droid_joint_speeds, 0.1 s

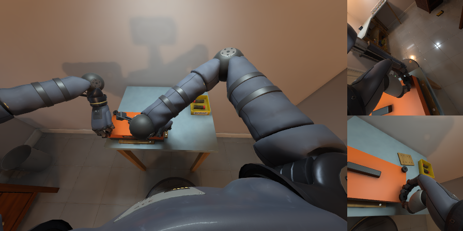R joints 91 8 -107 121 66 -104 152, 378 -14 82, -6 5 -100, 79 -60 -8, 15, tips 7 31 123, 24 60 124, 7 62 126, -10 40 60, -21 40 54. L joints 92 39 -108 93 113 -98 -138, 444 220 83, 7 -1 -100, 98 -18 7, 16, tips 15 -31 124, 24 -63 125, 6 -61 124, -10 -43 56, -22 -42 51. Torso joints 708. Base. Head -14 55. Camera 121 -18 568, 56 -14 -82, -24 -97 0

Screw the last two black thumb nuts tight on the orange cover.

[-0.03, -0.05, 0.04, -0.12, 0.13, -0.09, 0.15, 1.00, 0.000, 0.000, 0.000, 0.000, 0.000, 0.000, 0.000, 0.000, 0.000, 0.000, 0.000, 0.000, 0.000, 0.000, 0.000, 0.00, -0.01, 0.00, -0.02, 0.00, -0.01, 0.00, 0.99, 0.000, 0.000, 0.000, 0.000, 0.000, 0.000, 0.000, 0.000, 0.000, 0.000, 0.000, 0.000, 0.000, 0.000, 0.000, -0.002, 0.000, 0.000, 0.00, 0.00, 0.00]
